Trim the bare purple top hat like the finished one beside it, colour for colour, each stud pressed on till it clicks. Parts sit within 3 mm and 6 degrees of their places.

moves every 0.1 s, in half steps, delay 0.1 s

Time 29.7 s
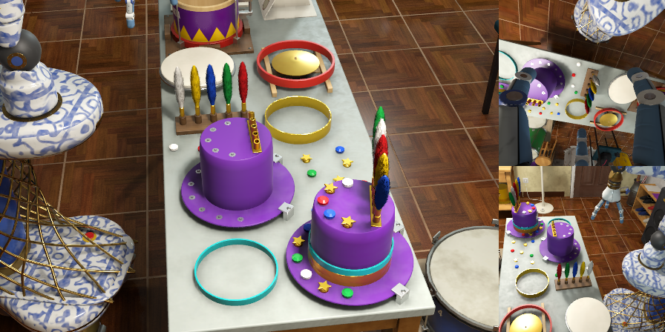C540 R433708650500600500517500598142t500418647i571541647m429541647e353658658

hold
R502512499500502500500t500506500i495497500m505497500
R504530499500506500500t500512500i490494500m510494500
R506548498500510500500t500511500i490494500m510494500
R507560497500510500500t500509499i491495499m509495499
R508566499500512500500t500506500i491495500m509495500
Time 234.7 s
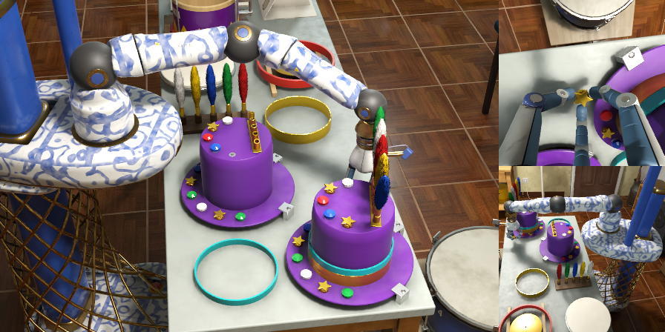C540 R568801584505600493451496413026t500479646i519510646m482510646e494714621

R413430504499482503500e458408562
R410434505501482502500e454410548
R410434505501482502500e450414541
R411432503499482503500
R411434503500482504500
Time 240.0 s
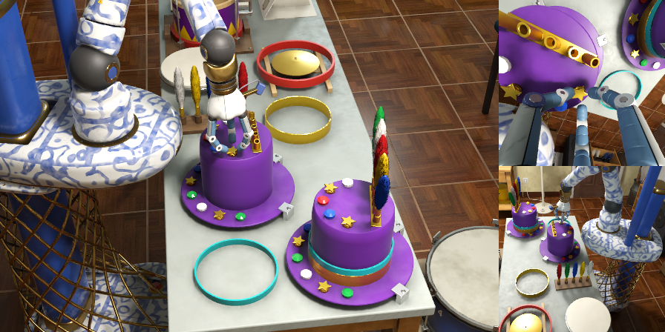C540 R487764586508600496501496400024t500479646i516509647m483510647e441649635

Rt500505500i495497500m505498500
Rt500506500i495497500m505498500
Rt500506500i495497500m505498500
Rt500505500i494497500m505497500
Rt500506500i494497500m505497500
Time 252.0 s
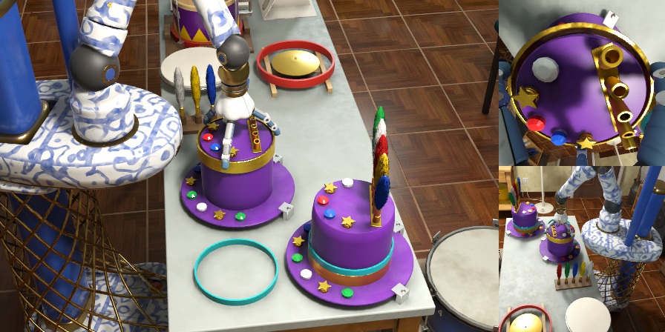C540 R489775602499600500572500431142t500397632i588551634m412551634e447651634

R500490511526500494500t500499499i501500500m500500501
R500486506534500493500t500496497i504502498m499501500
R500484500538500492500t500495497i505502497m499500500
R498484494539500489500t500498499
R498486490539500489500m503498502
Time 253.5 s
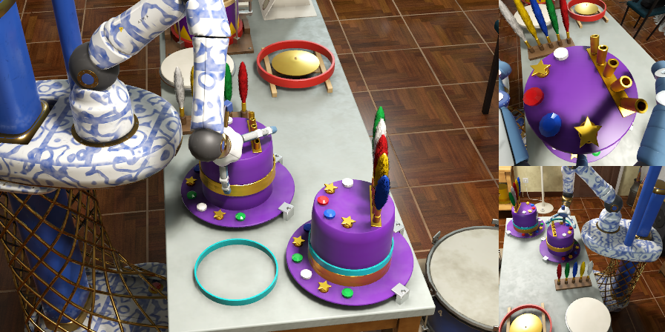C540 R488774596518563576577539449142t500396631i591552633m409553632e475667588

R492536480533500491500
R494536485526500494500
R496522495m504497503
R498510501
hold
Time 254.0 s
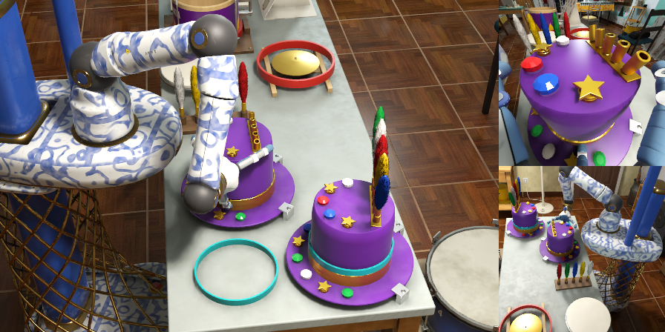C540 R486782590522538590580546461142t500396631i591552633m410553632e481686570

hold
R498492494
R495480483496498501500
R495466472486498503500m502498502e487458522
R496458467475498503500t500498498i502502498m495503496
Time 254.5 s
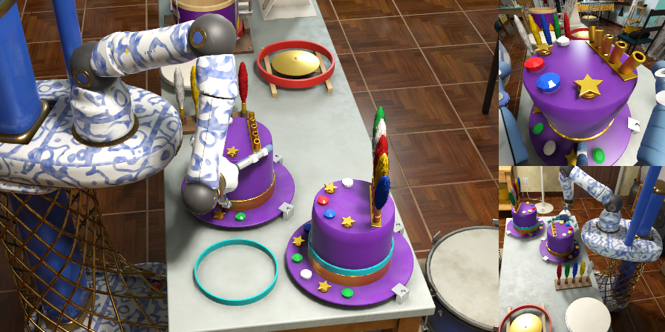C540 R486780588522539589580546460142t500396631i591552633m413551634e481684570

R499472460468496502500t500496496i505503496m492505494
R503494452466494500500t500496497
R505512447463492499500t500497498
R504520445463490499500m498501498
R504524445463490499500e504494522
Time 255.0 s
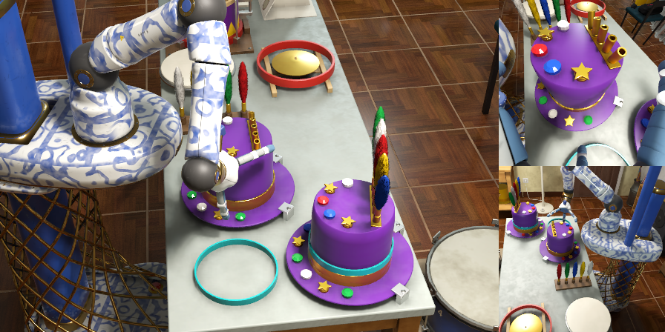C540 R486777576518563576581534452142t500392627i595555629m406555630e476672578

R504526445463490499500e508498525
R505528447463490499500
R505526447463490499500
R505526447464490501500
R505526447463488504500
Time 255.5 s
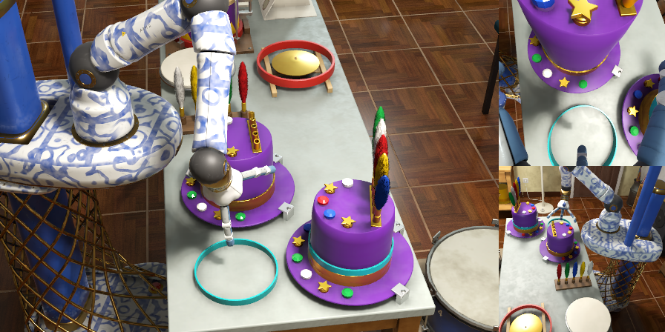C540 R487784562513582555586519452142t500391627i595555629m406554630e478672583

R505528447463488504500
R505528447463488504500e515514526
R505528447463488504500e517520528
R505530447464486506500e518522525
R503536447466488507500e521528520
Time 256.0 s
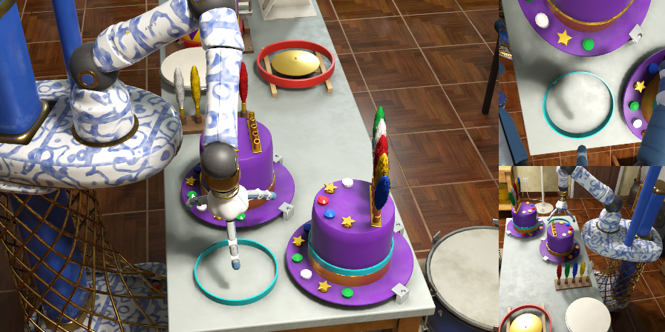C540 R488792545506597524591505458142t500391627i595555629m406554630e481675589

R503542452468488506500e524534517
R501542465476492505500
R502536482486496501500
R500524494494498500500
R499508498
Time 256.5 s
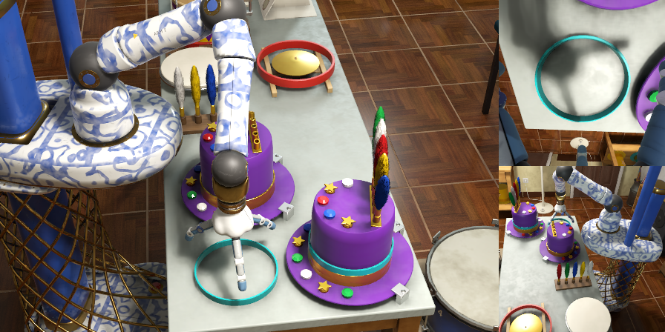C540 R489802534500600501594500466142t500391627i595555629m406554630e486682591

hold
hold
R500518500
R502534499
R504542499
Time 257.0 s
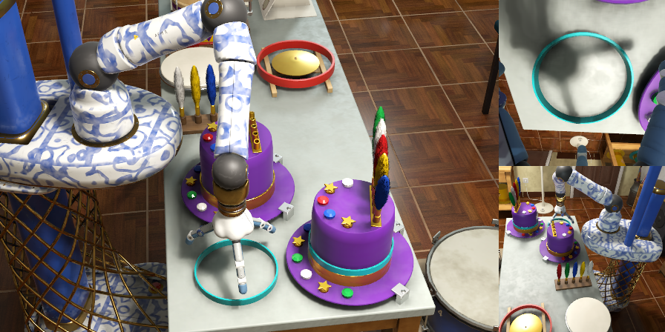C540 R489805534500600501594500466142t500391627i595555629m406554630e487684590

R502540499
R503536501
R500530500e509524495
R500518500
R500506500
